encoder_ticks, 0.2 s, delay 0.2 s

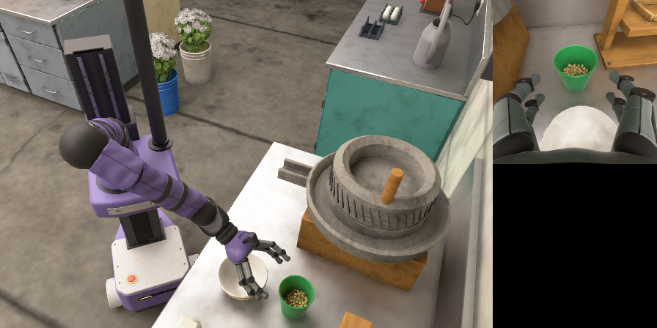R joints 10 49 49 123 16 -37 41, 569 334 107, 64 54 -55, 65 -76 0, 105, tips 18 -60 147, 18 61 147, -18 61 147, -18 -61 147. Torso joints 515. Camera 1016 97 1018, -67 24 -70, 33 94 1
2157,2607,2610,3449,2229,1624,2516,105,18,-60,147,18,61,147,-18,61,147,-18,-61,147,515

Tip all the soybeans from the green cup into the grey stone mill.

2095,2688,2568,3332,2226,1646,2490,101,18,-58,147,18,57,147,-18,57,147,-18,-57,147,515
